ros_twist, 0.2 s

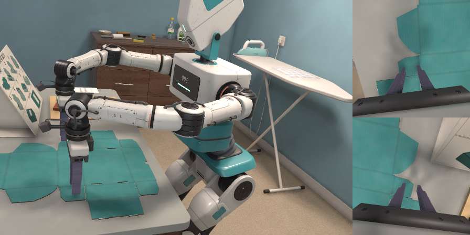R 581 -114 30, 1 4 -100, -9 -99 -4, 39. L 611 223 26, 0 -4 -100, -9 -99 4, 40. Base. Camera 816 1096 625, -48 -80 -37, -88 46 14

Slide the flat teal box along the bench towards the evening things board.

right_twist: {linear: {x: -0.060, y: 0.132, z: -0.046}, angular: {x: -0.17, y: 0.01, z: -0.22}}
right_gripper: {position: 0.039}
left_twist: {linear: {x: 0.003, y: -0.001, z: -0.033}, angular: {x: 0.17, y: -0.01, z: -0.27}}
left_gripper: {position: 0.040}
cmd_vel: {linear: {x: 0.000, y: 0.000}, angular: {z: 0.00}}
